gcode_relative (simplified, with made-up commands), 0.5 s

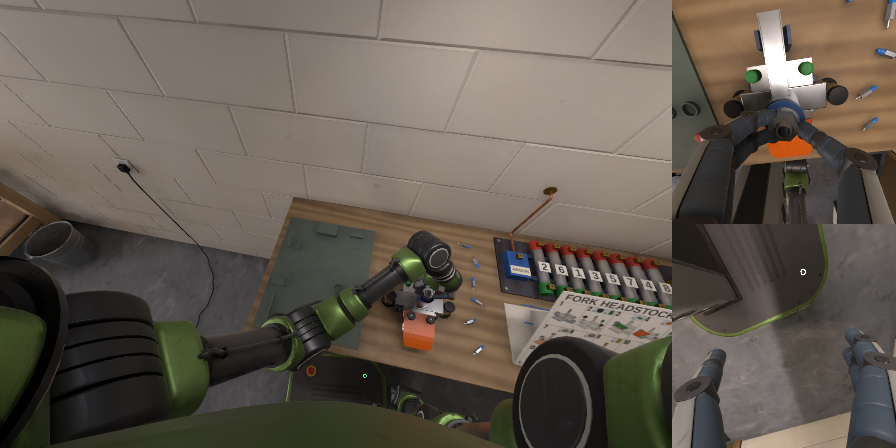R 32 -207 537, 8 -3 -100, 95 -29 9, 126, tips 0 -75 146, 12 74 147, -12 74 147. L 359 -253 972, 0 0 -100, -35 -94 0, 23, tips 0 23 145, 12 -17 146, -12 -17 146. Base. Camera 101 4 1726, 53 5 -84, 8 -100 0

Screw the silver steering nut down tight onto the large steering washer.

T2 G91 G1 X-0.3 Y0.7 Z-0.2 A0.2 B-0.1 C-7.5 S6.2
